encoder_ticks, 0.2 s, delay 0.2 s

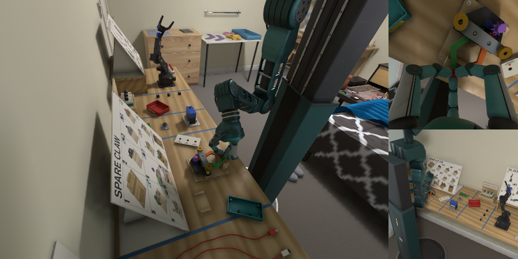R joints -31 -12 135 41 -103 123, 236 185 65, 2 5 -100, 26 -96 -5, 8, tips 0 -12 135, 11 6 136, -10 6 136. Torso joints 685. Base. Camera 405 629 565, -8 -76 -64, -100 7 5
1691,1907,3590,2520,877,3446,8,0,-12,135,11,6,136,-10,6,136,685,0,0,2048

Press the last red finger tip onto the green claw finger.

1696,1903,3584,2521,882,3435,0,0,-6,132,-2,-1,125,3,-2,124,685,0,0,2048
